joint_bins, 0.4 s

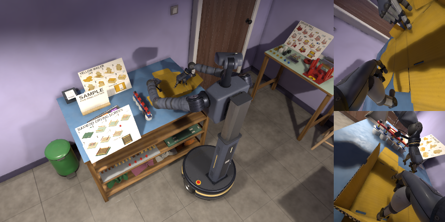R joints 57 19 -60 71 78 -65 -39, 589 -17 880, 0 0 -100, 22 98 0, 72, tips 15 -12 123, 15 106 124, 6 44 74, -10 40 66, -21 39 60. L joints 60 30 -66 53 102 -38 -74, 720 172 857, 39 -5 -92, -36 91 -20, 32, tips 16 -14 108, 16 -80 109, 6 -43 74, -10 -40 66, -22 -39 59. Torso joints 722. Base. Camera -803 984 2397, 58 -35 -74, -52 -85 0

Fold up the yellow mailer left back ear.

116 120 125 114 121 144 121 190 128 128 128 128 128 128 128 128 128 128 128 128 128 128 128 122 114 139 100 138 122 96 85 128 128 128 128 128 128 128 128 128 128 128 128 128 128 128 128 128 128 128
